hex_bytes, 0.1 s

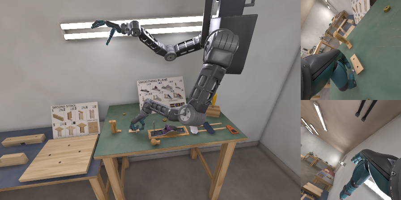R -313 31 938, -81 57 -10, -57 -82 -7, 96, tips 15 -12 123, 21 106 124, 4 106 125, -13 107 122. L -127 661 762, 3 97 -24, 100 0 9, 10, tips 17 -30 107, 18 -65 108, 6 -44 74, -10 -40 66. Base. Camera 680, -3 47 88, 100 5 0

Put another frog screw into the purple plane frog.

8008008008008008000008008008008008008008008008008008008007EF80B8058018C4804E70800800800800800800800800800800800800800800800
